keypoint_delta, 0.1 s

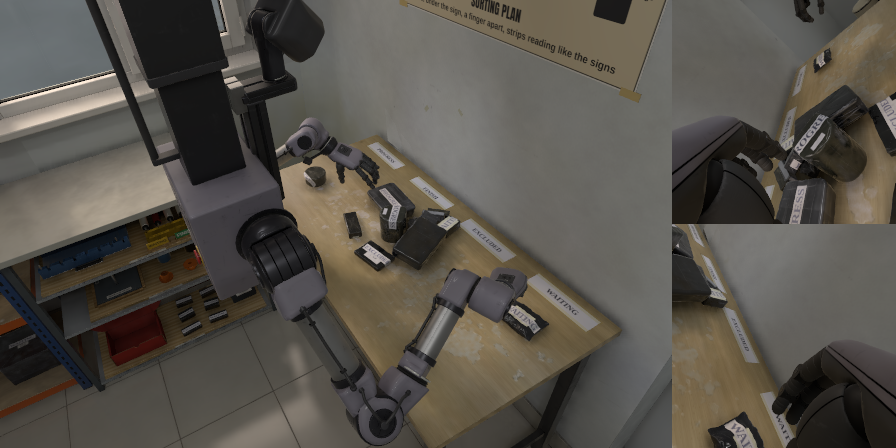R 321 919 733, 27 95 16, 37 -25 89, 29, tips 15 25 125, 22 69 125, 5 69 125, -11 40 66, -27 37 60. L -12 915 1241, 26 96 9, -85 19 49, 96, tips 15 12 123, 26 -106 124, 5 -106 125, -16 -106 122, -40 -102 103. Base. Camera 1075, -6 66 75, 100 9 0

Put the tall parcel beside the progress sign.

R500500500502499504498501496t500500500i500499501m500500500r500500501l500501500 L532501455505504491511492508t500499500i500500500m500500500r500500500l500500501
